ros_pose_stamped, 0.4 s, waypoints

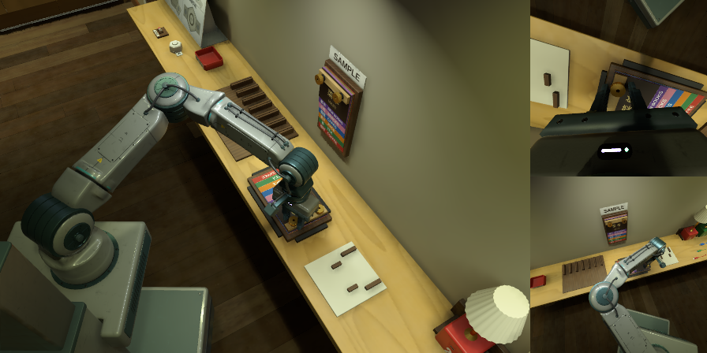R 175 -522 46, 0 1 -100, 63 78 0, 35. Base. Camera -407 -466 984, 61 2 -79, 1 -100 -1
pose: {position: {x: 0.1749, y: -0.5219, z: 0.0460}, orientation: {x: -0.332, y: -0.943, z: -0.003, w: 0.003}}
gripper: {position: 0.0350}
base: {forward: 0.0000, left: 0.0000, turn_left: 0.000}

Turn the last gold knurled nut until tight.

pose: {position: {x: 0.1746, y: -0.5220, z: 0.0466}, orientation: {x: 0.127, y: -0.992, z: -0.004, w: 0.000}}
base: {forward: 0.0001, left: 0.0000, turn_left: 0.000}
